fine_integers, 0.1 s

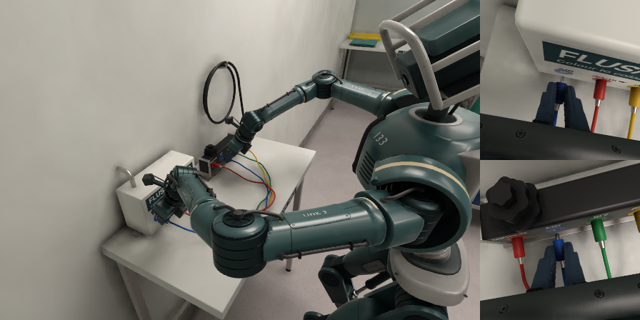R 623 -104 907, 50 0 -87, 0 -100 0, 13. L 626 273 910, 49 0 -87, -1 -100 0, 13. Base. Camera 136 697 1508, 40 -74 -55, -88 -47 -1
62252,-10359,90723,-30325,-20,-8158,1297,62575,27325,91032,30370,-93,7955,1292,0,0,0

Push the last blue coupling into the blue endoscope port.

62880,-10336,90766,-30317,-27,-8177,6,63150,27336,91038,30365,-86,7977,0,0,1,0
